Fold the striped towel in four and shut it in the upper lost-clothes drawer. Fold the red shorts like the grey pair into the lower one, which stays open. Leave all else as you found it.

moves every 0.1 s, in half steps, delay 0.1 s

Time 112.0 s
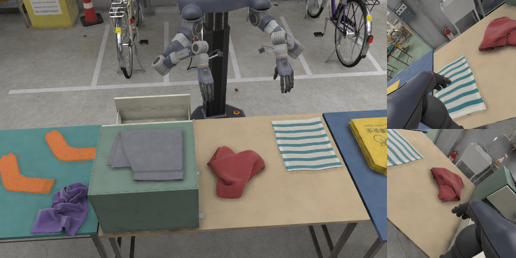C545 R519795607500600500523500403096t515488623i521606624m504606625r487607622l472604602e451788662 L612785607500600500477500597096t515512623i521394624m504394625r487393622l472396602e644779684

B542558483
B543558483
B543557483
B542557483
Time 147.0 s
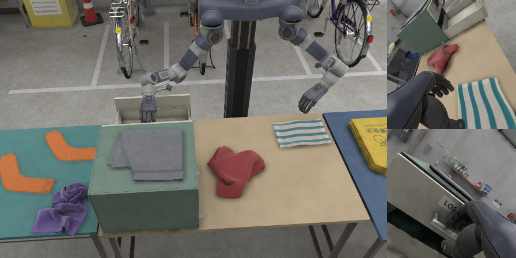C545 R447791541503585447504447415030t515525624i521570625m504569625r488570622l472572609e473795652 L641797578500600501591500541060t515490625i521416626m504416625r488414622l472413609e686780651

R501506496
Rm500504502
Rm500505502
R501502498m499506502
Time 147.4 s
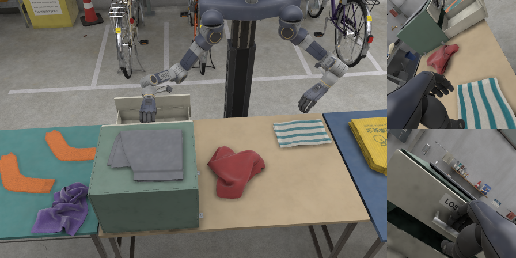C545 R447792540503584446504446416029t515524624i521570625m504566625r488570622l472572609e474795651 L641797578500600501591500541060t515490625i521416626m504416625r488414622l472413609e685780651

Rt500503500i500496500m500499501r500495500l500496500
Rt500504501i500495500m500497501l500495500
Ri500495500m500496500r500495500l500495500
Rt500504500i500495500m500495500r500495500l500495500
Rt500505500i500495500m500495500r500495500l500495500
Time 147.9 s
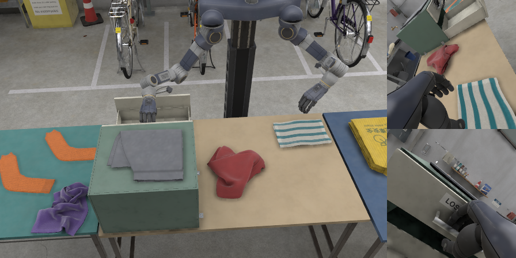C545 R447793539503585447504447416021t515528625i521565625m504562625r488566622l472568609e474795651 L641797578500600501591500541060t515490625i521416626m504416625r488414622l472413609e686780651

Rt500505500i500495500r500495500l501494500
Rt500505500i500495500m500495500r500494500l501494500
Rt500505500i500495500m500495500r500494500l500494500
Rt500506500i500494500m500495500r500494500l500495500
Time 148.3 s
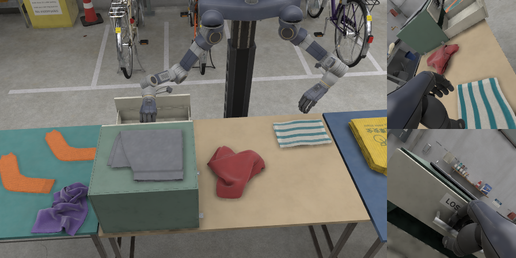C545 R448793539503585447504447415011t515533625i521560626m504557625r488560622l473561609e474795651 L641797578500600501591500541060t515490625i521416626m504416625r488414622l472413609e686780651

Rt500505500i500494500m500495500r500494500l500496500
Rt500506500i500494500r500495500l500500499
Ri500497500m499500500l500499499
Rt501517493i499490496m500496498r500497498l501498499
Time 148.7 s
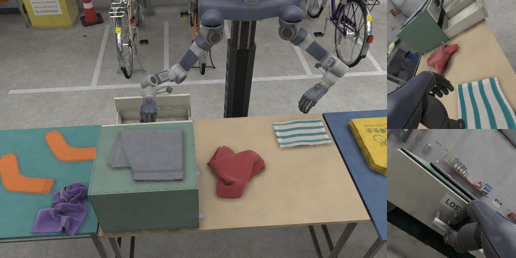C545 R448792539503585447505447415000t515539625i521554626m504551625r487553622l472558610e474795651 L641797578500600501591500541060t515490625i521416626m504416625r488414622l472413609e686780651

Rt504532483i498481490m501492495r501494497l501498500
Rt506542473i498475486m501489493r501493497l501497500
R501496504t506539475i498477487
Rl500495499
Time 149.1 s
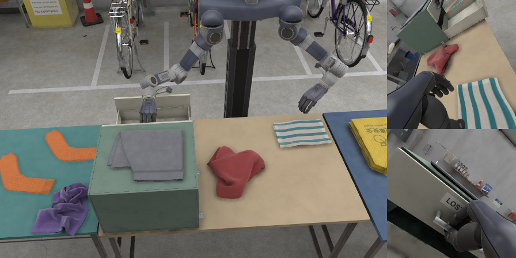C545 R448793539503585447505447415000t515543623i521551625m504547623r488551621l472559610e474795651 L641797578500600501591500541060t515490625i521416626m504416625r488414622l472413609e686780651

Rt507536477i498477488m502493497l501494498
Rr501494497
Rl502494498
R501492510m502493496
R500492515t506537477r501495498
R500492523i498476487l501494498
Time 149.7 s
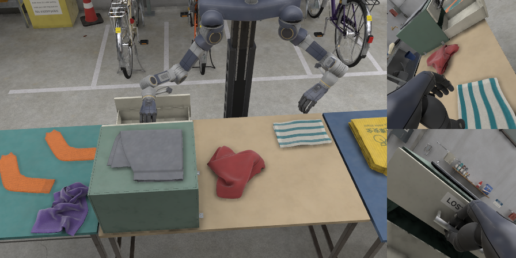C545 R448793539504585447505447415000t515544623i521551625m503546623r487550621l472558610e474795651 L641797578500600501591500541060t515490625i521416626m504416625r488414622l472413609e686780651

R498492532m502493495
R498492538
R497492542m502492495
R498492544m500493496
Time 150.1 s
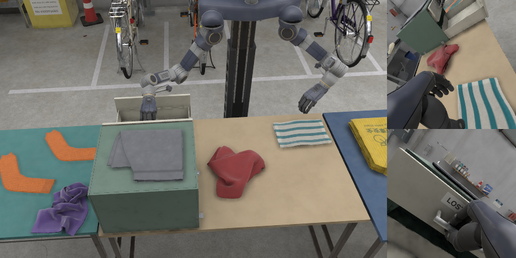C545 R447793544504585447506447415000t516544623i521552625m506546623r487550622l472558609e476797655 L641797578500600501591500541060t515490625i521416626m504416625r488414622l472413609e686781651

R497492542
R497492542r501494497
R497492540t506536478
R498492530
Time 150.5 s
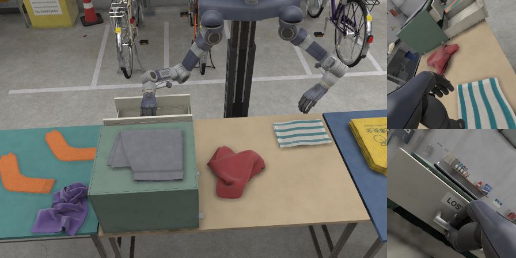C545 R447793551504585447506447415000t515544623i521552625m504546623r487550622l472558609e478799658 L641797578500600501591500541060t515490625i521416626m504416625r488414622l472413609e686781651

hold
hold
hold
R498492523
